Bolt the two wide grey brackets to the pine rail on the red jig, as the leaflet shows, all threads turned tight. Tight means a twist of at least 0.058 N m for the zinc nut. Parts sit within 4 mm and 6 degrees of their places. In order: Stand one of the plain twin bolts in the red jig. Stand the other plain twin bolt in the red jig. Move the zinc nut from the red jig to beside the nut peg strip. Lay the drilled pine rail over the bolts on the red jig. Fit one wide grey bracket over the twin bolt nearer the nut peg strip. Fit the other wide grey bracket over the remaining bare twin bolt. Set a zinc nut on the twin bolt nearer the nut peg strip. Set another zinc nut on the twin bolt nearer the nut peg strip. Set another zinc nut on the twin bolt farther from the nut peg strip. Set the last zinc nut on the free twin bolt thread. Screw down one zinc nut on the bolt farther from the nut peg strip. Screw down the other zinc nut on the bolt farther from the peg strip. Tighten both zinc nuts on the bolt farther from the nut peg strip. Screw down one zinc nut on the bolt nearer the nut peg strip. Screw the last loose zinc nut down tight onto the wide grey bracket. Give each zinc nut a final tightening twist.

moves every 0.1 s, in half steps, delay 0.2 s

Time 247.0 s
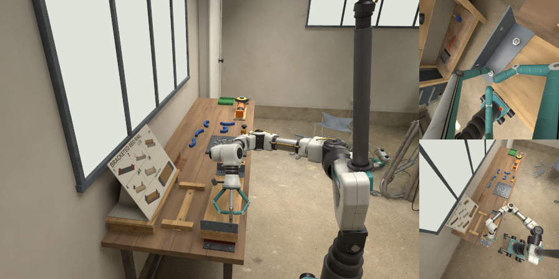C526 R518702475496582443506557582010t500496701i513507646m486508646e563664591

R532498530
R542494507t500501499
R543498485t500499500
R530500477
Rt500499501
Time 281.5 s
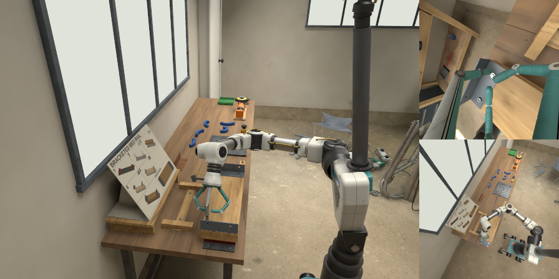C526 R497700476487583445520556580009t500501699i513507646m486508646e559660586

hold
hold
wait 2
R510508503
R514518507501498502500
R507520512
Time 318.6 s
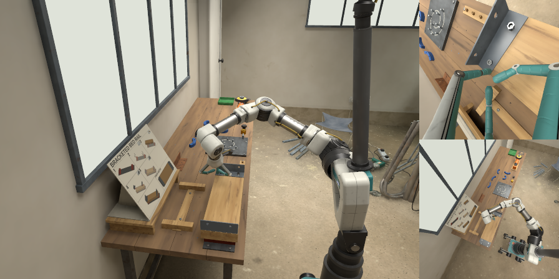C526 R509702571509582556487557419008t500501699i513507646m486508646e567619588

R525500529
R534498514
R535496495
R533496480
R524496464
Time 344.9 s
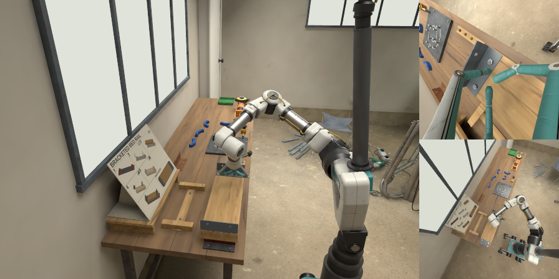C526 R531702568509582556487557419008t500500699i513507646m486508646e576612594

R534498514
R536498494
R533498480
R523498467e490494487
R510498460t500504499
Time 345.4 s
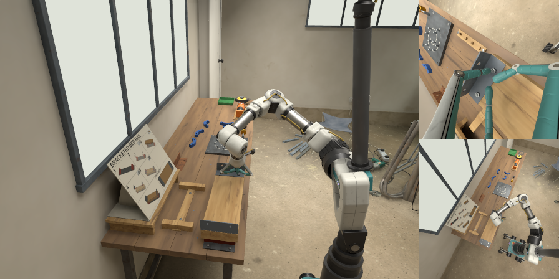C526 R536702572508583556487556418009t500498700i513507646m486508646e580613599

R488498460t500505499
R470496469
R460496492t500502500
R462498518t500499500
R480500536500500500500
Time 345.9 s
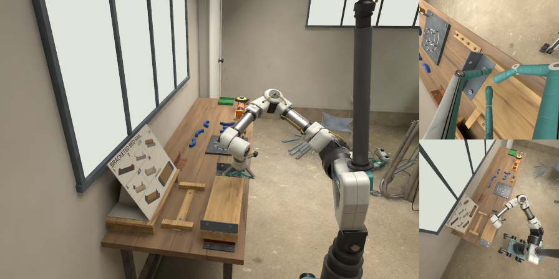C526 R536702565509583556487556418009t500502699i513507646m486508646e576612593

R502500542
R522498532
R534496514
R536498494
R532498478
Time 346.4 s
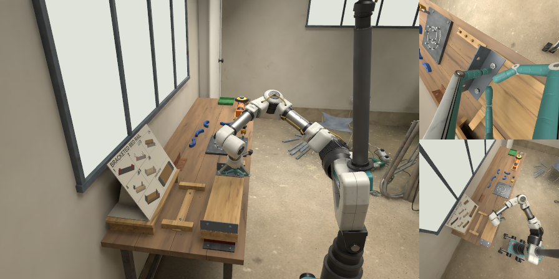C526 R534702572509583555487556418008t500500699i513507646m486508646e580613598

R523500465
R508498460t500504499
R489498461t500504499e474498474
R471496471t500504499e473498470
R462496492
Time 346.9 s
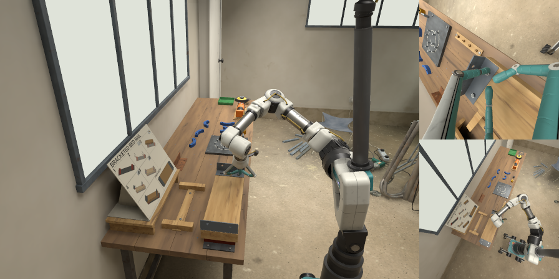C526 R539702567509583556487556418009t500498700i513507646m486508646e578612596

R462496513t500499500
R473498519
R488498513
hold
hold
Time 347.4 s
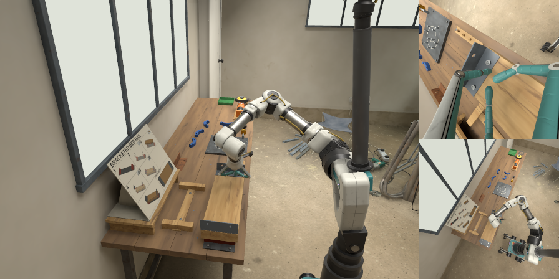C526 R531702567509583555487556418008t500500699i513507646m486508646e576612594

hold
R510500503500474500500
R519504510502452499500
R528504510502454499500
R528504506
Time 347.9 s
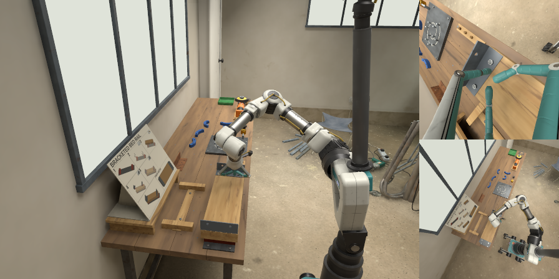C526 R532702569502583556497556417008t500500700i513507646m486508646e578612596

R524502501500492500500
R522500500
R522498500
hold
R520498501
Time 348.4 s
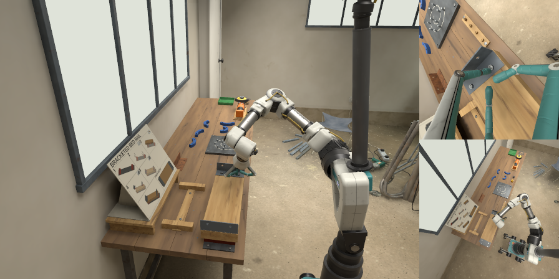C526 R534703570494582556506557418008t500500700i513507646m486508646e582612599

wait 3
R520500501
R520500503
hold
hold
R520500503t500499501
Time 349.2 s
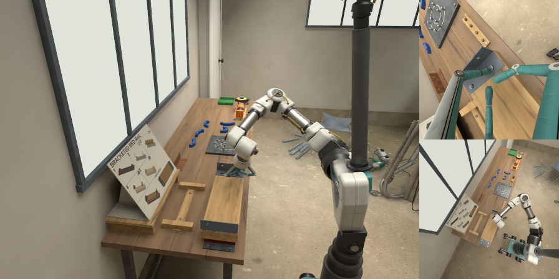C526 R534703570494582556506557418008t500501699i513507646m486508646e583612600

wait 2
R520500503t500498501
R521500504
Rt500497501
R521502504
R519502505
R520502507t500495502
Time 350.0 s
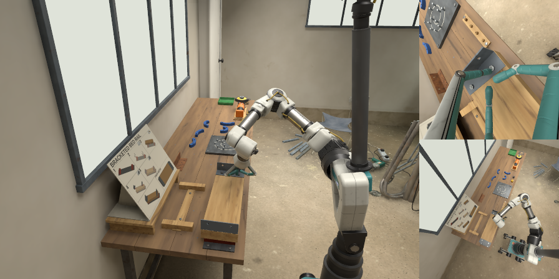C526 R534703570494582556506556418009t500502699i513507646m486508646e584612601

R519502510
R519500510t500495502
R520500511t500494502e507500506
R517498510
R504490505t500501499
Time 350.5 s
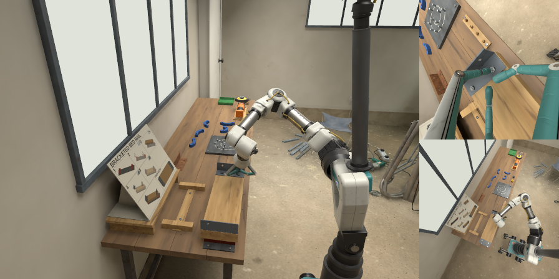C526 R537703572495582556506557418010t500496701i513507646m486508646e585612602

R498484501t500503499
R497478499t500503499
R488480492t500503499
R477488486
R477494486
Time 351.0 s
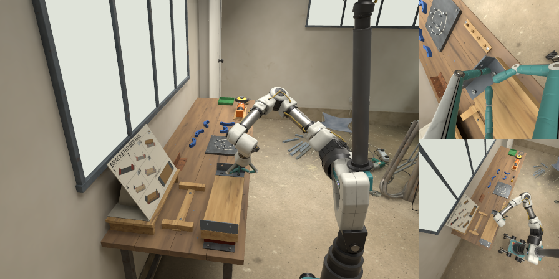C526 R536700573496582556506557418008t500499700i513507646m486508646e586611602

hold
hold
hold
hold
R496510495500514500500
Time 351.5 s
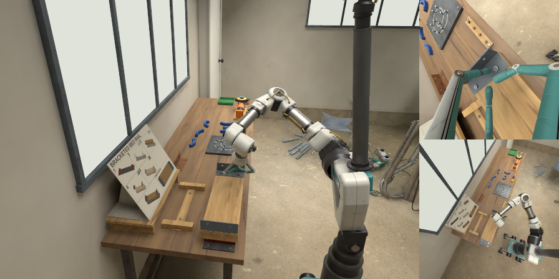C526 R533700572496582556506557418008t500500700i513507646m486508646e583610600

R493520494500528500500
R501520491500526500500
R513512490
R525502492
R527500493
R524500495
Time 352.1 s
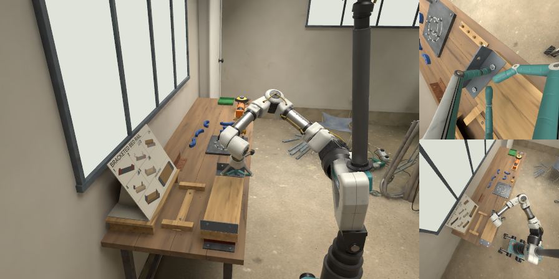C526 R534703571503582557495557418008t500499700i513507646m486508646e580612598

hold
R523498497t500504499
hold
Rt500505499
hold
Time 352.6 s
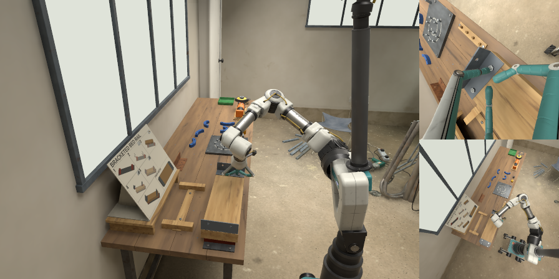C526 R535703570502583556495556418009t500498700i513507646m486508646e581612599

Rt500505498
hold
Rt500505498
R519500499t500505498
Rt500506498
hold
R519500499
hold
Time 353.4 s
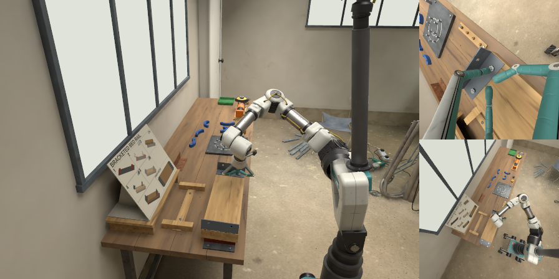C526 R535703571502582557495557418008t500500700i513507646m486508646e581612599

R519502499
R519502499t500505498
R520502501
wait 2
R520502501
R520502503
R521502504
R522502506t500502500
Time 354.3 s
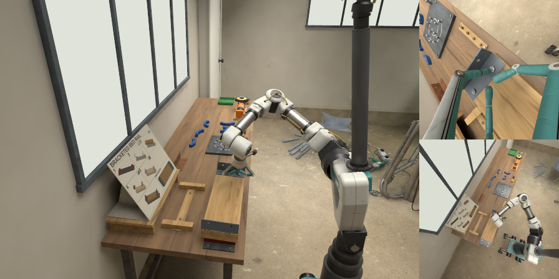C526 R535703571502582557495557418008t500501699i513507646m486508646e581612599

R522502506
R522500506
R523496508t500499501
R522490506t500498501e511494506
R507478501
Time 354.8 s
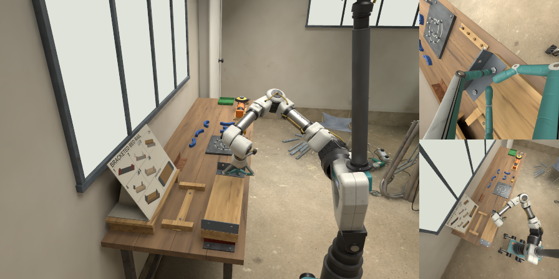C526 R536703573502582557495557418009t500501700i513507646m486508646e583613601

R485482495t500499500
R473488492
R475494493t500499500
Rt500499500
hold
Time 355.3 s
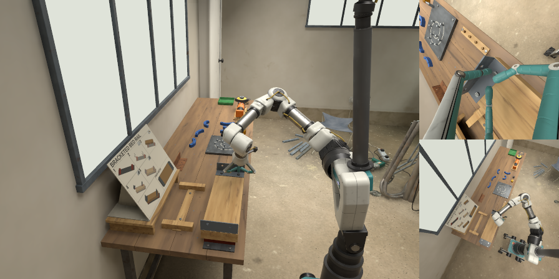C526 R535700573503583556496556418008t500501700i513507646m486508646e582611599

hold
R494508491500510500500
R490516485500518500500
R495518483500518500500
R509510486
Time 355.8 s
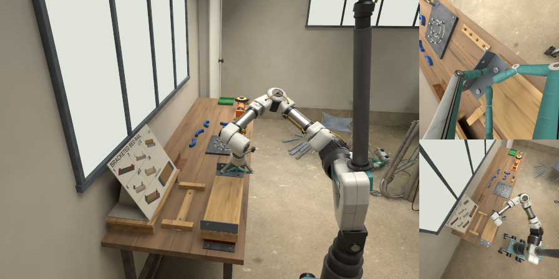C526 R534701572505583556493556418008t500500700i513507646m486508646e580612598

R522502489
R527500491
R523500493
R524498495
R522498496t500503499
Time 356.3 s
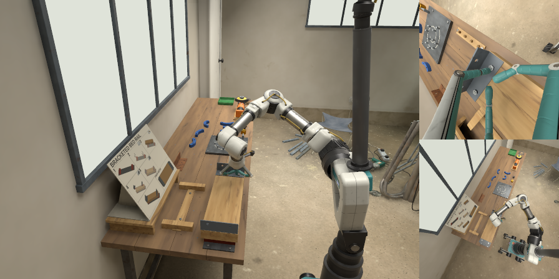C526 R534703570507583556488556418009t500498700i513507646m486508646e579612597

hold
Rt500504499
hold
Rt500504499
Rt500505499
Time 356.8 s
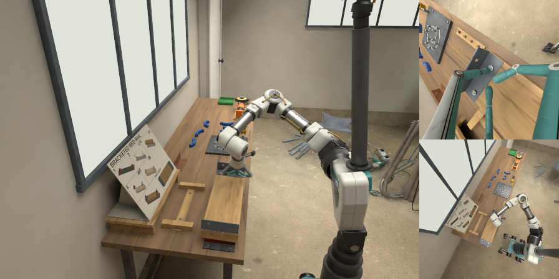C526 R535703570507583556488556418008t500499701i513507646m486508646e579612597

hold
R520500496t500505498
hold
R521500498
Rt500505498
hold
R520500496
hold
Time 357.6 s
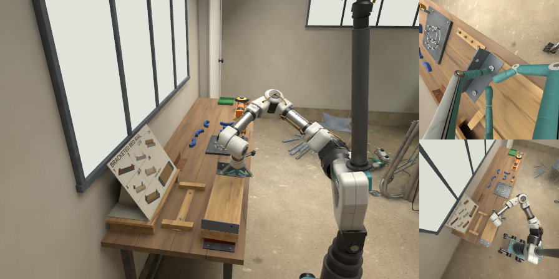C526 R535703571507583556487556418008t500500700i513507646m486508646e580612598

R521500498
hold
R521500498
R521502498
R522502500
R522502502
R523502504t500502500
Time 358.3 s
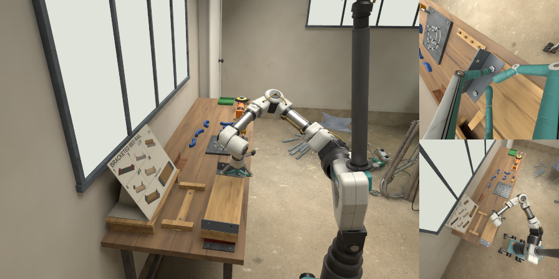C526 R535703571507583556487556418009t500502699i513507646m486508646e580612598

R523502504t500501500
R524500506t500499501
R524496506t500498501
R524488506t500497501
R511480500
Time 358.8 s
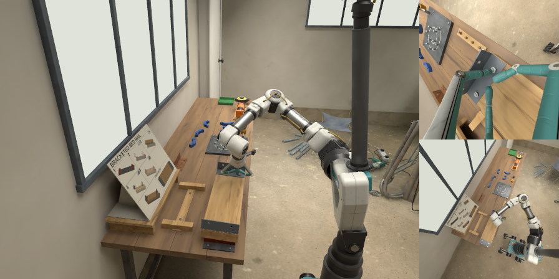C526 R537703573508583556488557418008t500499700i513507646m486508646e581613599

R486480497
R470488495t500499500
R474494495
hold
hold
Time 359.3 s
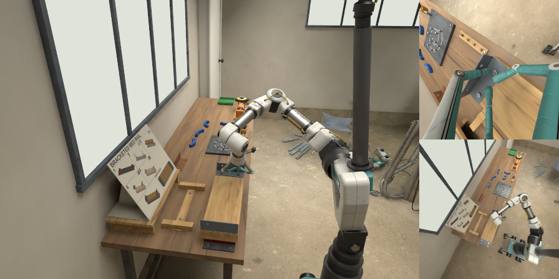C526 R535700573508583556488556418008t500500699i513507646m486508646e582612599

R501496497
hold
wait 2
R501472497
R497446499e514478498
R478422498e514468492
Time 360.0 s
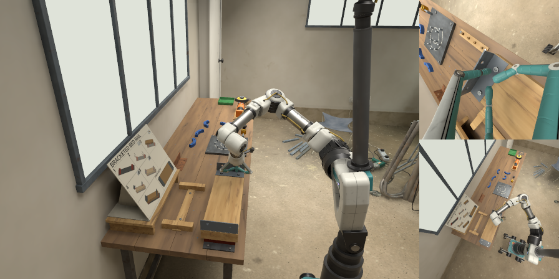C526 R534699573508583556488556418008t500500699i513507646m486508646e581612598

R452418500e501470480
R423436501500502500500e475484465
R404464502
R404508502501502502500
R415546502
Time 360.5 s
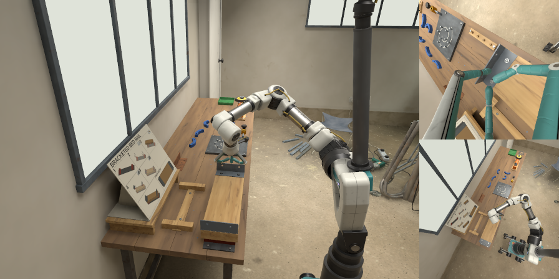C526 R525686573509583555488556418008t500500699i513507646m486508646e581606595

R440572500
R463578500
R484566498501500502500
R495548498
R499528498
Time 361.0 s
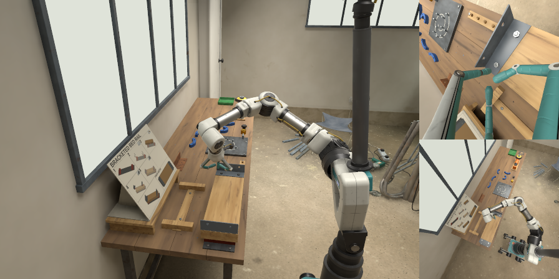C526 R509698574509583556487556418008t500500699i513507646m486508646e569614588

hold
hold
hold
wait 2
R510498498502484499500
R516500498502470499500
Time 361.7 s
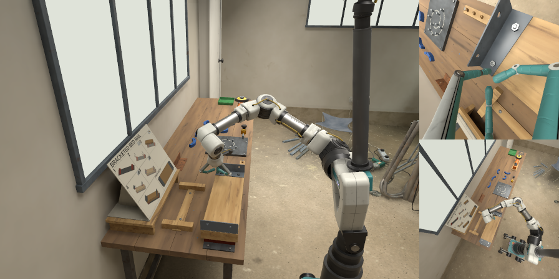C526 R509702574509583556486556418008t500500699i513507646m486508646e568616588

R523502497502470499500
R526500496e517494517
R525502497e513494512
R523500497
R522498500
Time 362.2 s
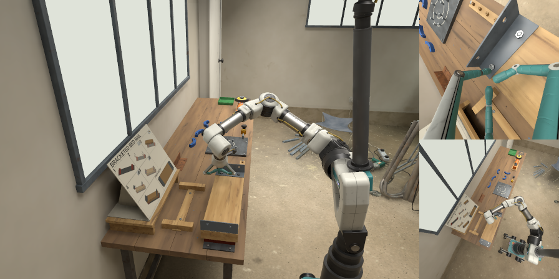C526 R512703574500582557499557418008t500500699i513507646m486508646e572614591

R522498500t500501500
hold
hold
hold
hold
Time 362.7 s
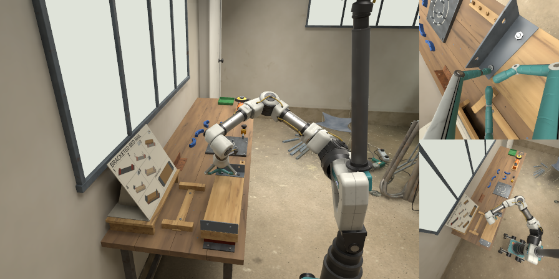C526 R512703574499582557499557418008t500500700i513507646m486508646e573613592

R520500501
hold
R520500503
Rt500500501
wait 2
R520500503
Rt500498500
hold
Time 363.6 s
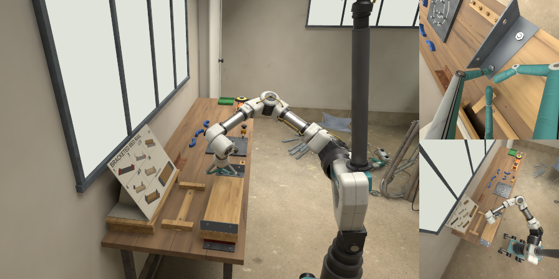C526 R512703574499582557499557418009t500502700i513507646m486508646e574613592

R520502503t500497501
R520502503
R521500504t500496502
R520500507
R521500509
R520500511t500495501
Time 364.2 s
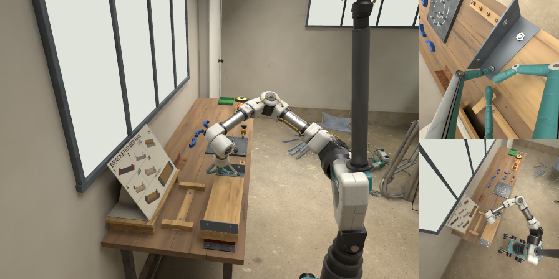C526 R512703575499582557499557418009t500502699i513507646m486508646e574613593

R519498510t500496501
R506490504t500501499
R498486501t500502499
R497478499t500503499
R489480494
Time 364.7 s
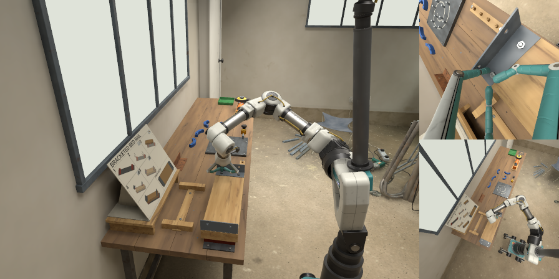C526 R515702577501582557499557418009t500498700i513507646m486508646e575613594

R478486487
R480494487
hold
hold
hold
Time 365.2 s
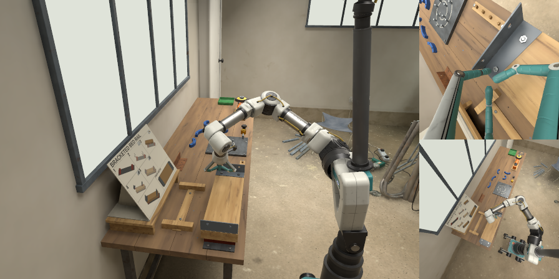C526 R511700576501582557499557418008t500500700i513507646m486508646e573613592

hold
R496510495498500501500
R494518491
R503520490
R513512490
R522502491
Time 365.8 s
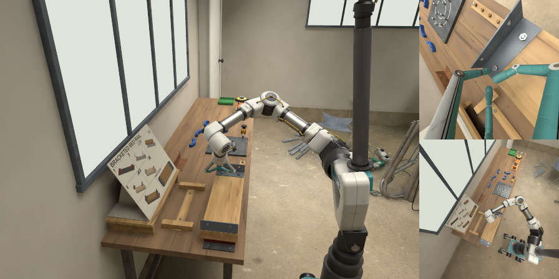C526 R511702575501583556499556417008t500500700i513507646m486508646e573614592

R523500493
R520498496
R521498498t500503499
Rt500504499
hold
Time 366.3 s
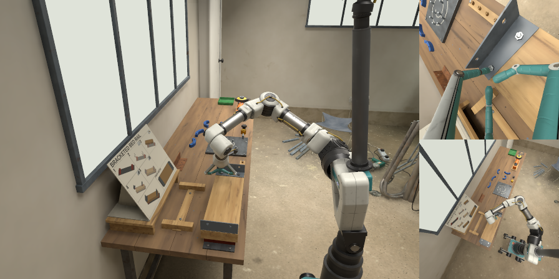C526 R512703574499583556499556417009t500497701i513507646m486508646e573614592

Rt500505498
hold
Rt500506498
Rt500506498
R520498496t500507498
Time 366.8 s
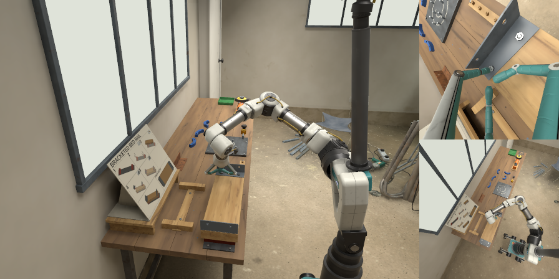C526 R512703574499583556499556417009t500498700i513507646m486508646e574614593

Rt500507497
Rt500508497
R521498498
Rt500508497
hold
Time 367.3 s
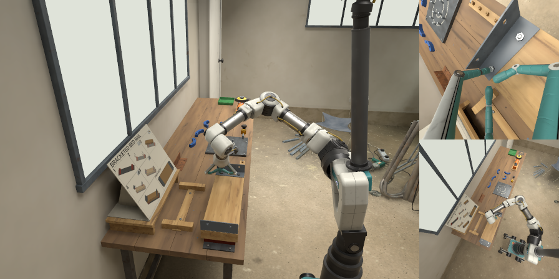C526 R512703575499583556499556417009t500498700i513507646m486508646e574614593

R520500496t500508497
R520500496
Rt500509496
R520498496
R517498495
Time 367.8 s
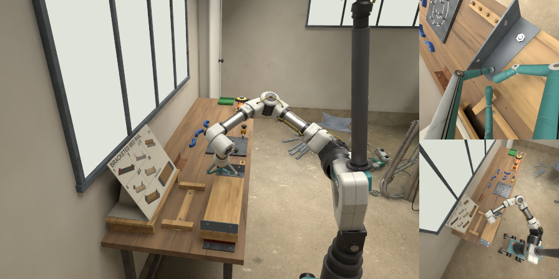C526 R513703575499583556498556417009t500498700i513507646m486508646e574614593

Rt500512495
R502498495
R501498497t500511496
R502498499
R503498501
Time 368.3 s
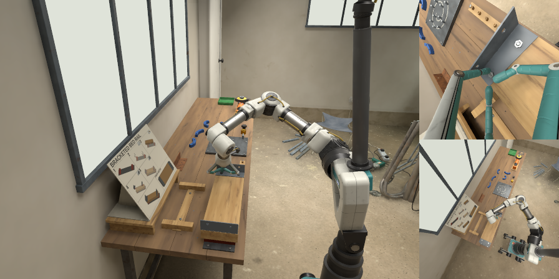C526 R515703576501582557499557418008t500499700i513507646m486508646e575614594

R504496500
R504492500
R504486500
R501480497t500506497
R487480494t500504498
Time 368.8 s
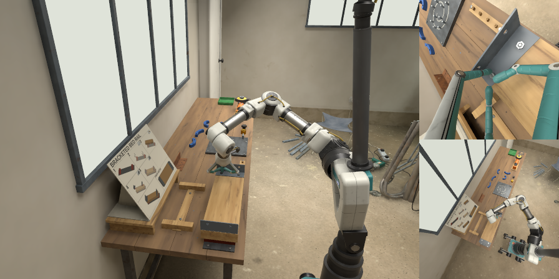C526 R515703577501583556499557418010t500503699i513507646m486508646e575614595

R475486491t500502499
R476494494t500495502
R488496496t500493503
Rt500493503
hold
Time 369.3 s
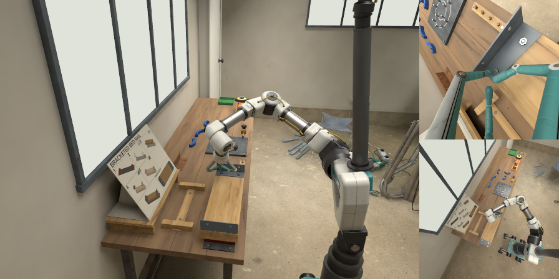C526 R512700576501583556499556417011t500505697i513507646m486508646e574614593

hold
R497504499498524501500e483506485
R491508499498550501500
R487514499500568500500
R488514496502568499500
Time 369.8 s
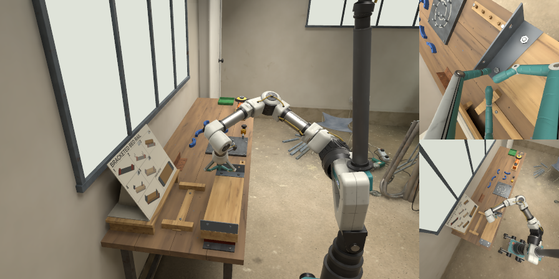C526 R512700577504583556493556417008t500500700i513507646m486508646e572614591

R501510491502548499500
R512506487
R519502482
R521500483
R520500485t500502499
